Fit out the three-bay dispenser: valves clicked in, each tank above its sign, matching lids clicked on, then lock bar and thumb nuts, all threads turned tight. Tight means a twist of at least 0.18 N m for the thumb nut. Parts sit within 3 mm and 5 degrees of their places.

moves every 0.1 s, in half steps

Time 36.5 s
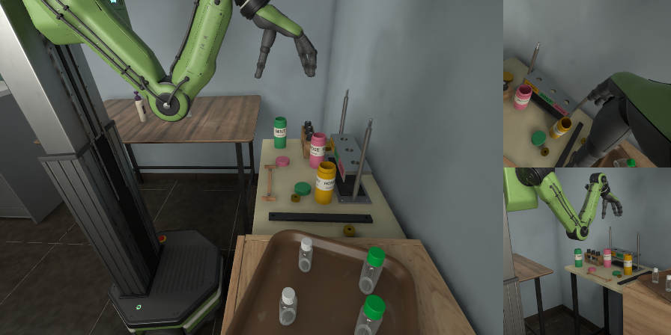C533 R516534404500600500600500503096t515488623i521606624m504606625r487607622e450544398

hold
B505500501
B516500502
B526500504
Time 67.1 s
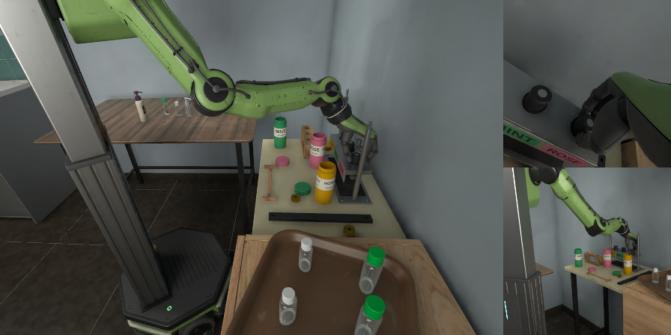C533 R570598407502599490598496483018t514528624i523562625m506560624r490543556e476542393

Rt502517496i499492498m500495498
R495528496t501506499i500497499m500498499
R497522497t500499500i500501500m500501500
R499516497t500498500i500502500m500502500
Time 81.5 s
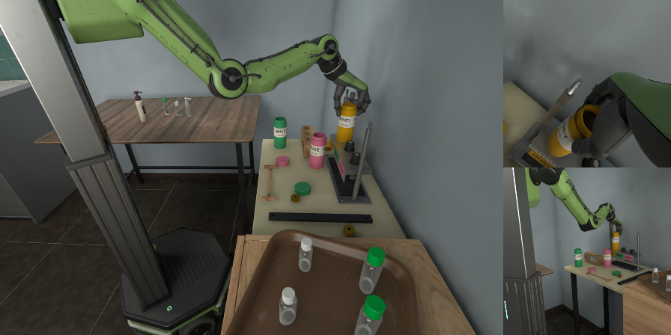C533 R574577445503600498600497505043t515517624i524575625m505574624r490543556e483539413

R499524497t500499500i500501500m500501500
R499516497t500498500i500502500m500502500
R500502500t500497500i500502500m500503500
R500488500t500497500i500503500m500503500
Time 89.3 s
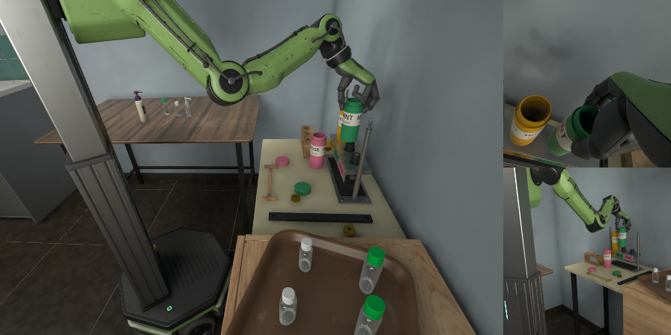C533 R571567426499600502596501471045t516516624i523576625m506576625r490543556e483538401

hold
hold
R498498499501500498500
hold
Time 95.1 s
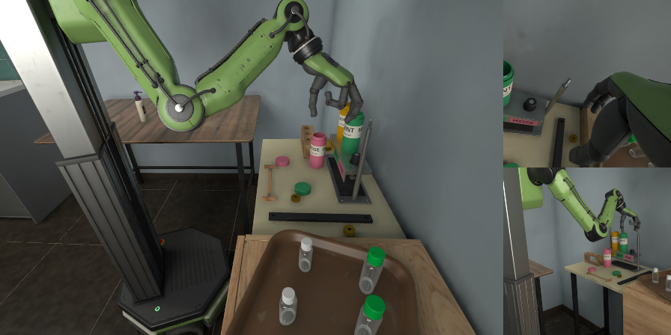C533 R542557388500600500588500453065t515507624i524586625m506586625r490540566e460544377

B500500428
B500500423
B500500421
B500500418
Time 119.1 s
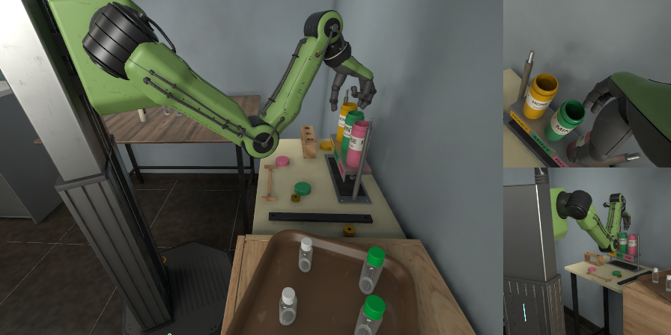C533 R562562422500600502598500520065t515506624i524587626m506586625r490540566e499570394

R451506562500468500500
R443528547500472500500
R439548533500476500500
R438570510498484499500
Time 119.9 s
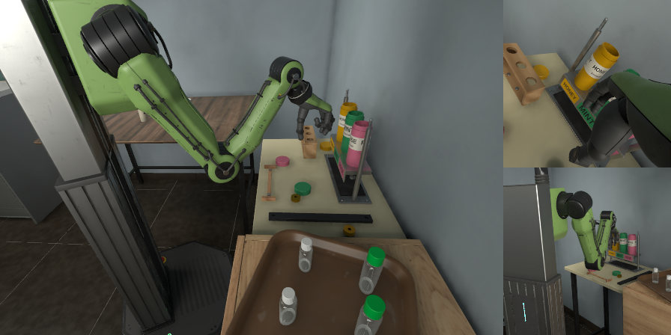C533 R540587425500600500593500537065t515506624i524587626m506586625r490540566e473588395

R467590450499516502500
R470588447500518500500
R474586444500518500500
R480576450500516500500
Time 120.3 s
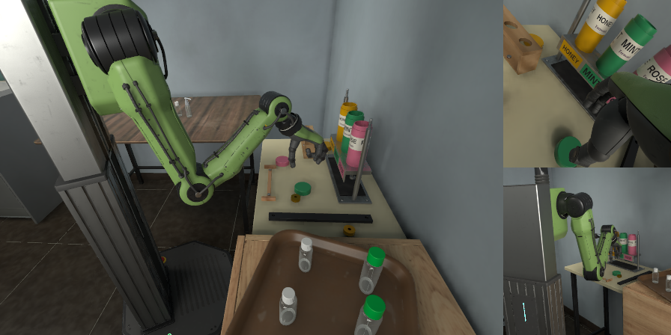C533 R534606414500600500597500525065t515507624i524587626m506586625r490540566e457595381

R485562460500512500500
R493536477500508500500
R499514491
hold
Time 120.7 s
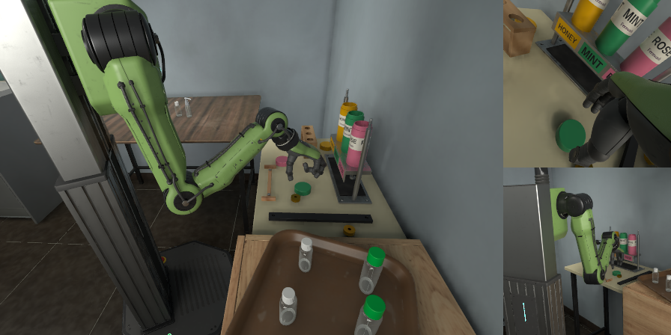C533 R533612410500600500598500520065t515507624i524587626m506586625r490540566e451596374

hold
R500530500500498500500
R500560500t500503500i500498500m500498500
R498562499500496500500t501505500
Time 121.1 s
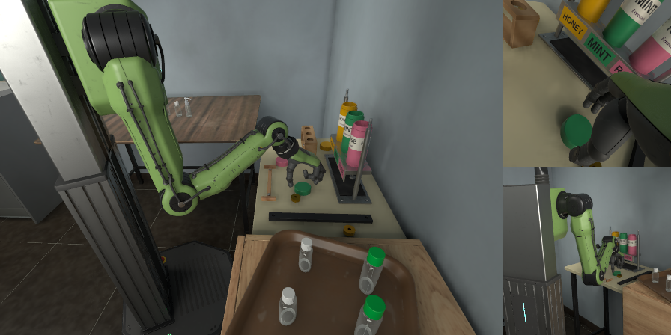C533 R533620410499600500598501521063t515508624i524586626m506585625r490540566e448596374

R500542500t500502500
R500522500
Rt500499500
hold
R500500500t500504500i500496500m500496500
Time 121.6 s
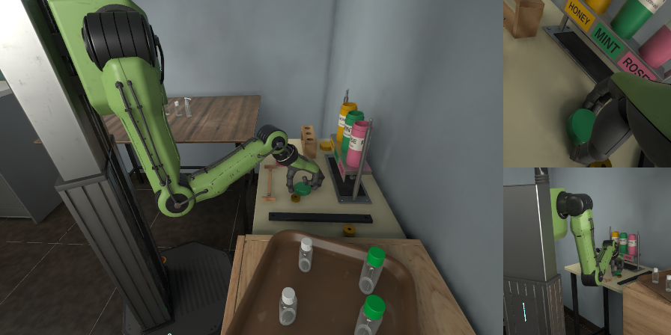C533 R533624410500600500597500522060t515509624i524585626m506584625r490540566e446596373

Rt500505500m500495500
Rt500505500i500495500m500495500
Rt500504500i500495500m500495500
Rt500504500i500495500m500495500
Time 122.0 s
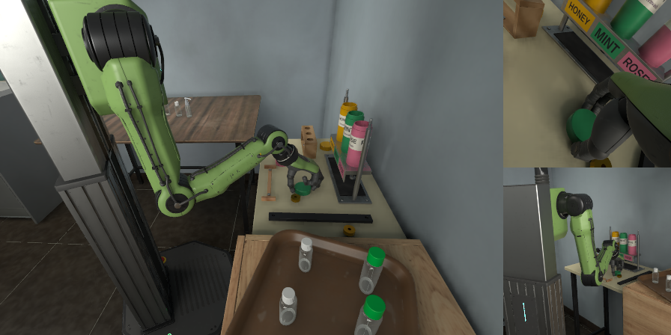C533 R533624410500600500597500522049t515514624i524578626m506579625r490540566e446596373

Rt500504500i500495500m500498500
Rt500499500i500498500m500501500
Rt500507499i499497499m500497499
Rt501514498i499494499m500493498r500500497
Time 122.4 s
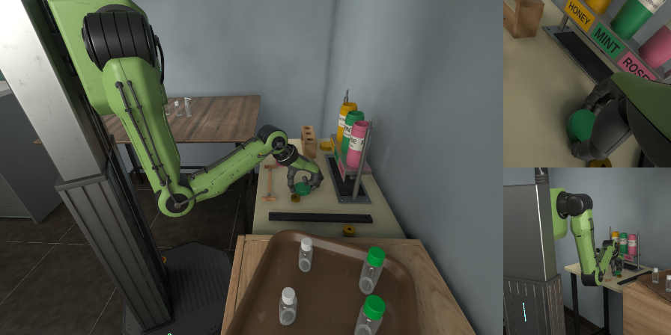C533 R533624410500600500597500522047t515515624i524577625m506578625r490540566e446596373

Rt502520497i499491499m500490498
Ri499491499r500500497
Rt501519497i499490499m500490498r500500497
hold
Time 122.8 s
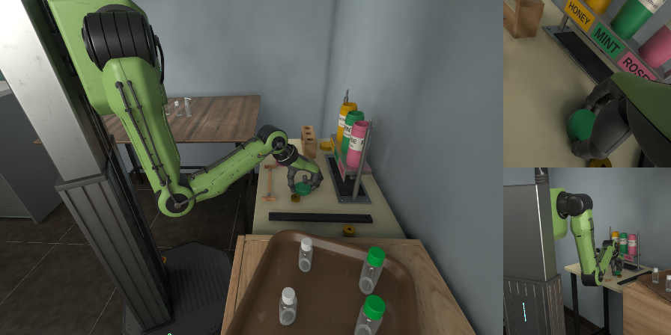C533 R533624410500600500597500522046t515516624i524576626m506577625r490540561e446596373

Ri499490498r500500497
hold
R500498500r500501497
R499484502
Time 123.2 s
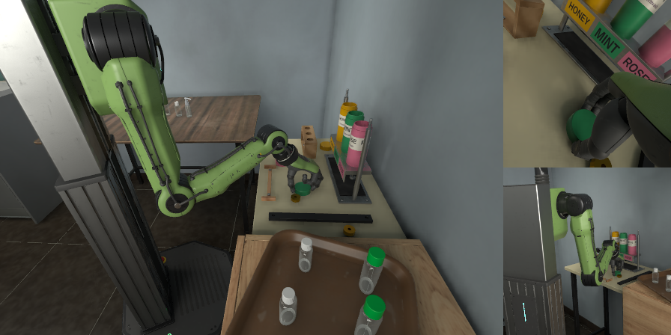C533 R533624410500600500597500522045t515516624i524576625m506576625r490541558e446596373

R503464505
R505440516500496500500r500501498
R508422528500494500500
R512410535500490500500
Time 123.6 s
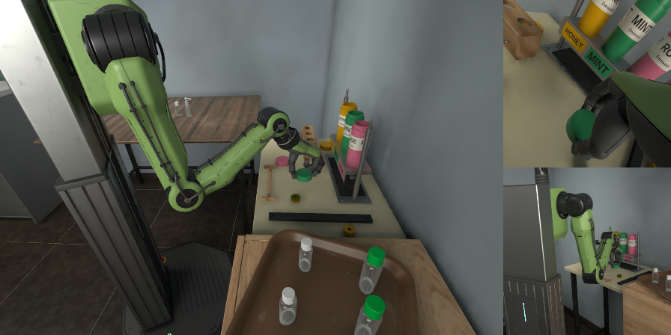C533 R534610414500600500597500525045t515516624i524576625m506576625r490542556e451596377

R515406538500490500500
R520404538502490501500
R524404539502490501500
R530406537499490502500
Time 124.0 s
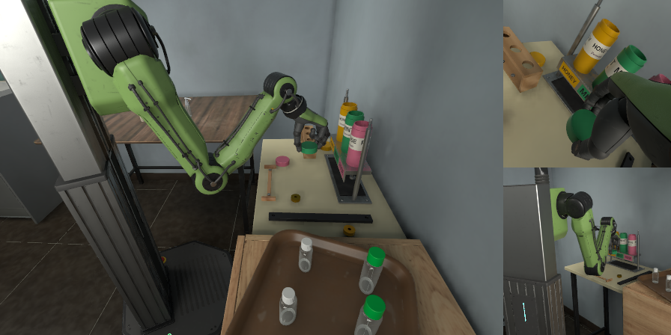C533 R539590421500600501595500532045t515516624i524576625m507576625r490542556e465592388

R533408535499492502500
R540410533502494501500
R547414529
R559420525
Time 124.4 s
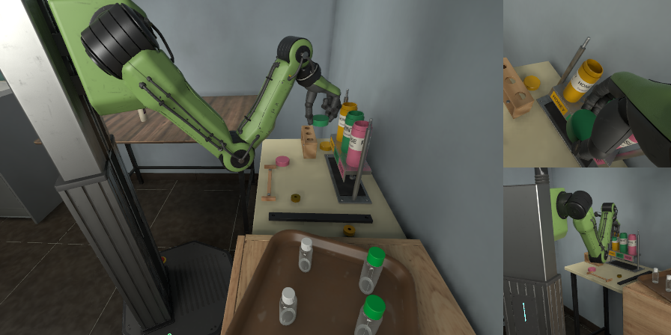C533 R548572428499600501593500536045t515516624i524576625m507576625r490542556e483582398

R570430518500506500500
R582450505500512500500
R590470492500516500500
R583494484501518498500
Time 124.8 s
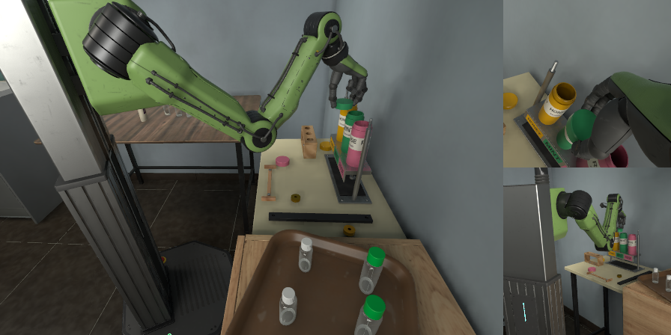C533 R565563428499600501596501528045t515516624i524576625m507576625r490542556e498569401

R565512478501516498500
R536514484501510498500
R513506493
hold
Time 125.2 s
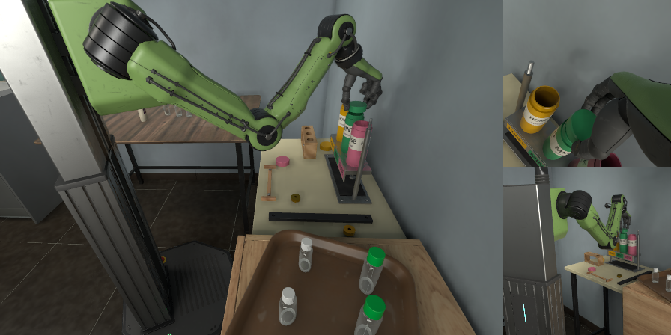C533 R572565426499600502598500522045t515516624i524576625m507576625r490542556e501567398

hold
R502512501499500504500t502525495i499489498m499488497r500501500
R503526503500502506500t503539488i498481496m499481494r500501501
R501532503500502506500t504546483i498477494m499478492
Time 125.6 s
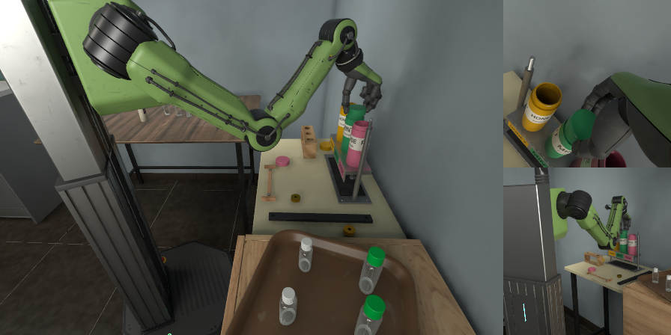C533 R572568426497600502598503521044t515517624i524575625m506576625r490543556e501567398

R500532500t505547482i498476494m499476492
R499532497r500500499
R497532497
R499532497t504546482
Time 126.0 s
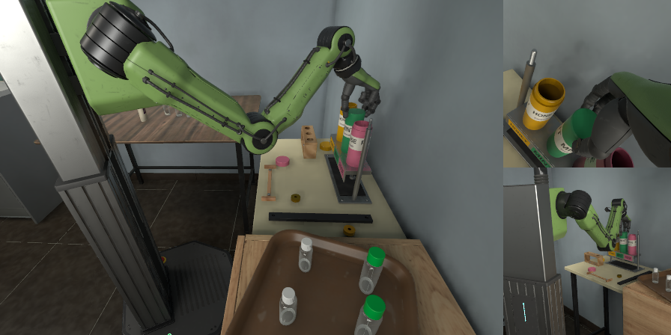C533 R572571426498600502598501521043t515518624i525575625m504576625r490543556e499569397

hold
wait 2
R500524500t502525494i498487498m501488497
R500520500t500499500i500499500m500499500
R500514500t500499500i500501500m500501500
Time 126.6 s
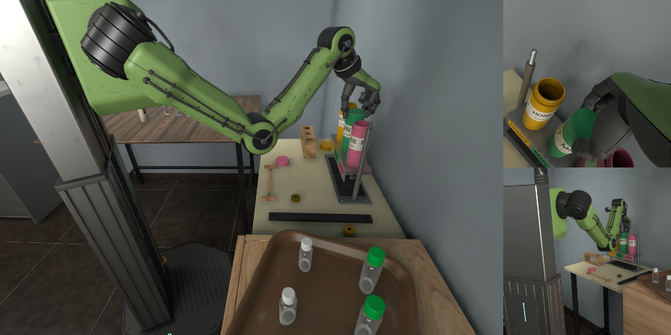C533 R572571426498600502598502521045t515516624i525575625m504576625r490543556e499569397

R500508500t500498500i500503500m500503500
R499496502t500498500i500504500m500504500
R499488502t500493500i499508500m500508500r500499502
Rt500490500i499510500m501510500r500498506
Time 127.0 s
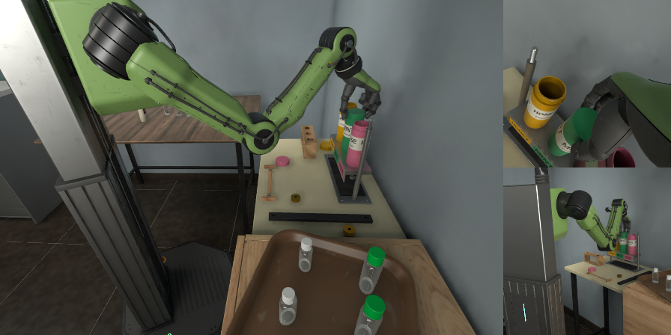C533 R572571426496600502598504521054t515512624i525581626m504581625r490543556e499569397

Rt500493500i499506500m502506500r500497507
R500500500t500498500r500498506
Rr500500504
R500496500t500503500r500500503
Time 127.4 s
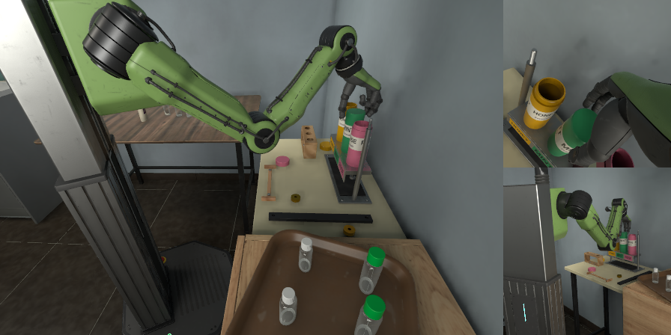C533 R572571426496600502598504521066t515506624i524587626m506587625r490540564e500568397

R500478500t500501500
R497460503500498500500
R480460517500490500500
R462472534500482500500
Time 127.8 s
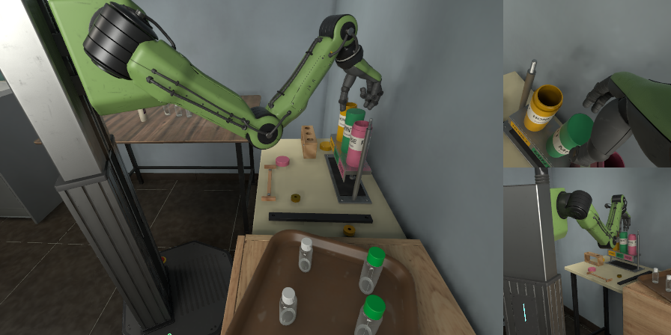C533 R571565428496600501597504524065t515507624i524587626m506587625r490540566e501566399

R450484552500474500500
R448492566500468500500
R452500573500464500500
R461506578501464498500
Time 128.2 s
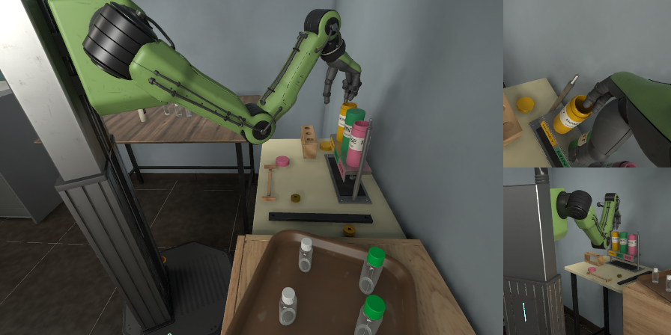C533 R560563440496600500590503544065t515507624i524587626m506587625r490540566e497567409

R475514587501466498500
R487526595501466498500
R504542595501470498500
R516558591501478498500
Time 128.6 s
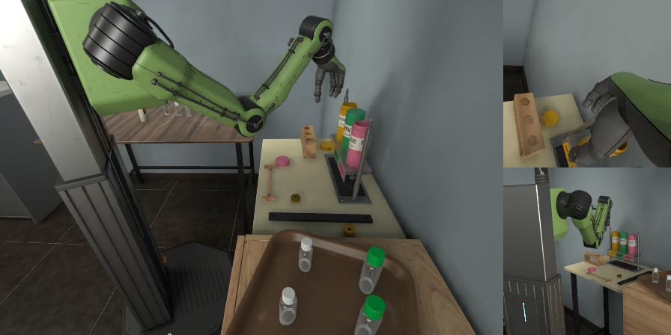C533 R558568458498600499577502564065t515507624i524587626m506587625r490540566e492566419

R528572578501486498500
R534584565501492496500
R535594551
R532600537
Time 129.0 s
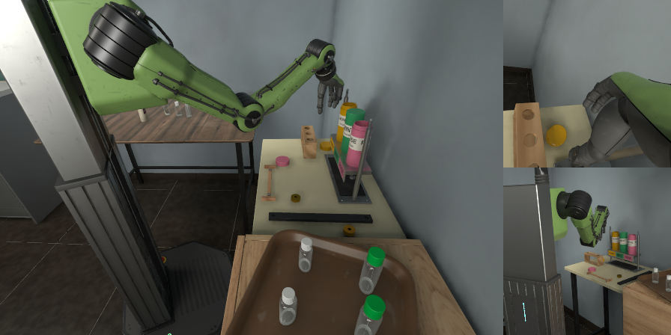C533 R564585473499600499571501570065t515507624i524587626m506587625r490540566e491564423

R528604525501504498500
R524606518
R514598509501504498500
R508582502501504498500
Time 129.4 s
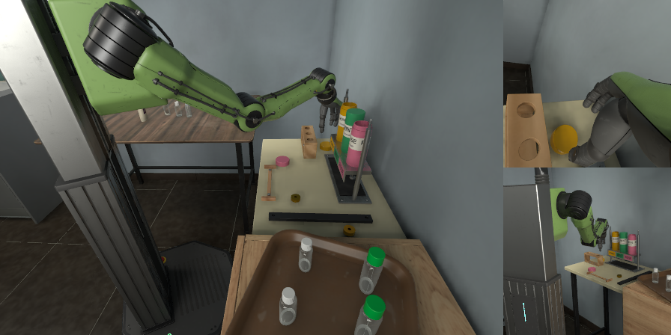C533 R569606477499600499572501569065t515507624i524587626m506587625r490540566e491564422

R505550497
hold
hold
hold
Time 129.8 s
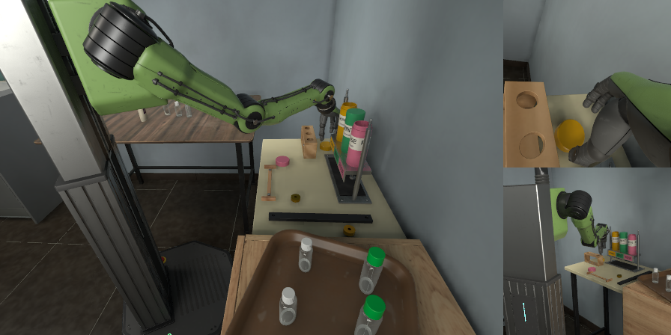C533 R569612477500600500573500568065t515507624i524587626m506587625r490540566e491564421

R500532500502502501500
R500562500500504500500t500502500i500498500m500498500
R500564500500504500500t500505500i499498500
R502542501t500502500
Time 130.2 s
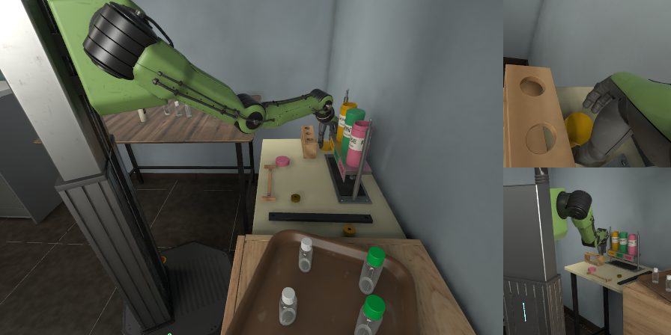C533 R569621477500600500574500567062t515509624i524586626m506586625r490540566e492564421

R500522500t500506500i500497500m500497500
Rt500499500i500499500m500499500
hold
Rt500503500i500496500m500496500
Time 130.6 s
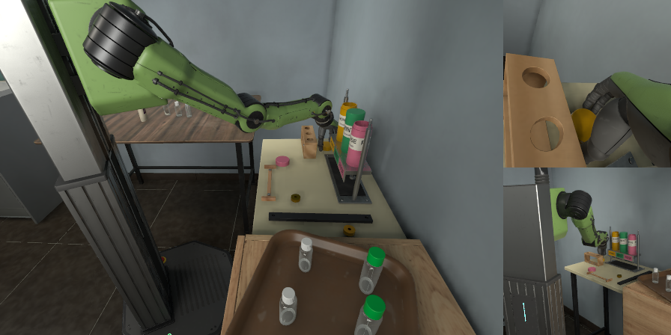C533 R569624477500600500575500566059t515510624i524584626m506584625r490540566e492564421

hold
Ri500495500m500495500
Rt499504500i500495500m500495500
Rt499504500i500495500m500495500
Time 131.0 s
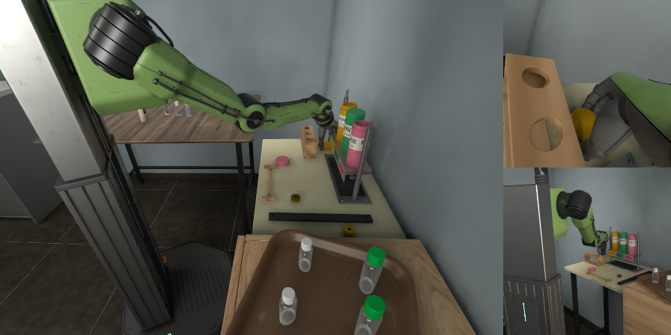C533 R569624477500600500575500566049t515515625i524578626m506578625r490540566e492564421

Rt500499500i500495500m500495500
Rt501504500i500498500m500499500
Rt501513498i500496499m500497499r500501498
Rt501521496i499494498m500494498r500500497
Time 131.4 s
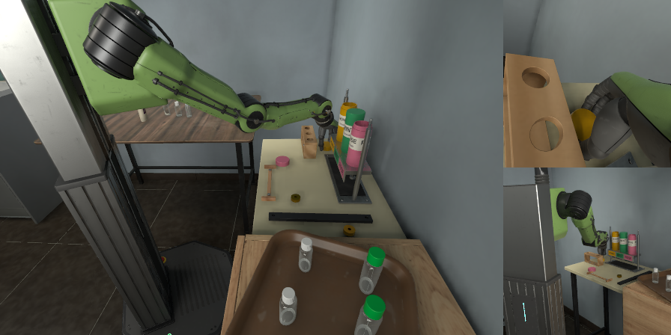C533 R569624477500600500575500566047t515516624i524578625m506577625r490541565e492564421

Ri499492499m500492498r500500497
Rt501519497i499489499m500490498r500500497
Rt501518497r500500497
Rr500500497
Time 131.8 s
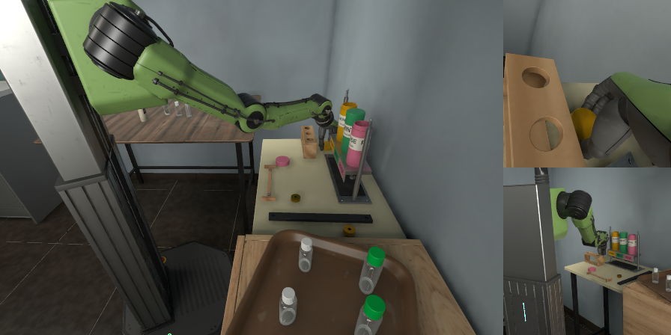C533 R569624477500600500575500566045t515517624i524577626m506577625r490540561e492564421

Rr500500497
hold
R500498500r500501498
R500484500
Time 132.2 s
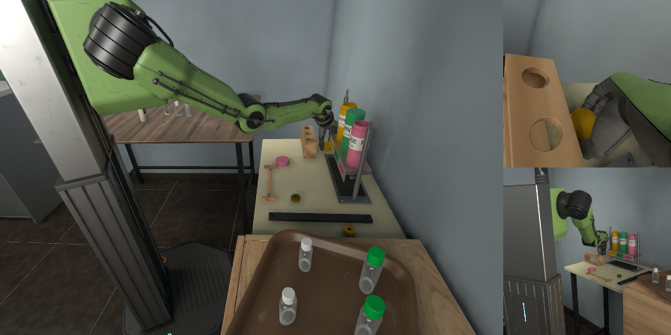C533 R569624477500600500575500566045t515517624i524577626m506577625r490541558e492564421

R500464500500498500500
R496436499r500501499
R495414496500496500500
R492400493
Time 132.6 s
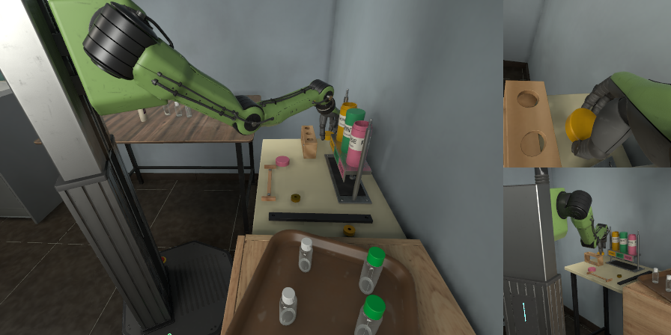C533 R569609477500600500573500568045t515517624i524577626m506577625r490542557e491566421

R490396491499496502500r499501499
R487396488
R486396483
R486398479
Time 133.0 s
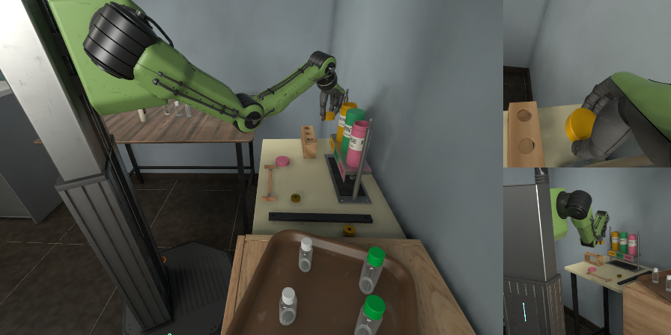C533 R566587474500600500572500569045t515517624i524577626m506576625r489543556e491564422

R487398475500502500500
R487400469500504500500
R490402464499508502500
R495408455499512502500
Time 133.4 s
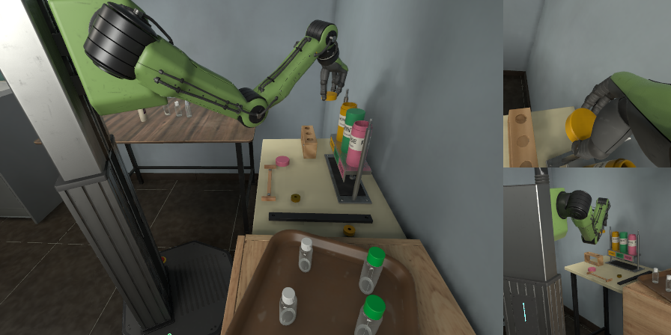C533 R564567467499600501575500566045t515517624i524577626m506576625r489543556e494561422

R503414444500516500500
R514432435500522500500
R526456429499526502500
R538492430499528502500
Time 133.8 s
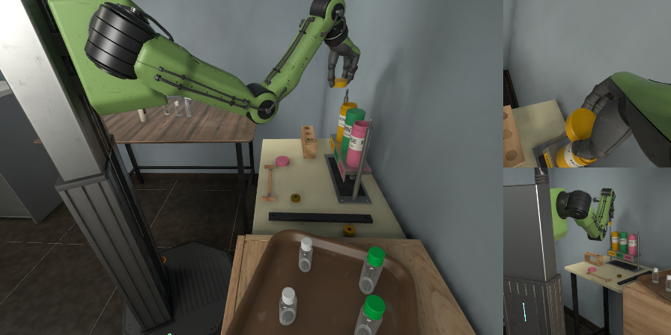C533 R567554453499600501585500553045t515517624i524577626m506576625r489543556e501557417

R544526438500526500500
R536550457500518500500
R522558476500510500500
R511538491
